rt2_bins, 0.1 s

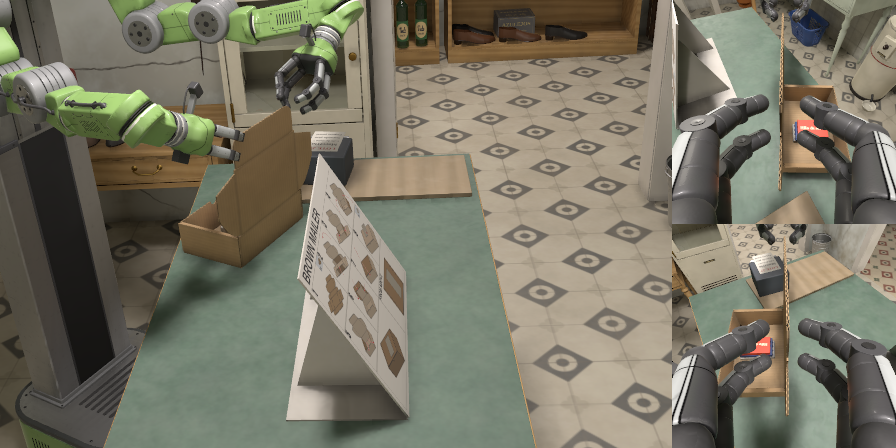R 613 -120 274, 0 85 -53, 100 1 0, 25, tips 18 -20 147, 18 21 147, -18 21 147, -18 -20 147. L 611 113 274, 0 -85 -53, -100 -1 0, 26, tips 18 21 146, 18 -21 146, -18 -20 146, -18 21 147. Base. Camera 1628 -1308 949, -48 73 -49, 85 52 -6

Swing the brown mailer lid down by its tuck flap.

0 128 134 123 128 128 128 222 128 130 128 128 126 128 128 126 128 128 130 128 128 122 124 128 127 129 214 128 127 128 128 129 128 128 129 128 128 126 128 128 128 128
